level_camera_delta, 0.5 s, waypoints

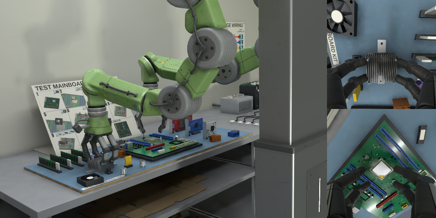R -60 324 1501, -2 100 -2, 100 2 2, 56, tips 19 -39 147, 18 32 146, -18 32 146, -18 -33 146. L -221 362 1219, 0 100 0, -71 0 71, 54, tips 18 35 140, 18 -35 138, -18 -35 138, -18 35 137. Base. Camera 1258, -1 16 99, 100 4 0

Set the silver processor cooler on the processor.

R512469511500520500499t500504500i500504501m500504501r500496501 L500496500500499500485t500486497i500521494m500520494r500479494 B500500500
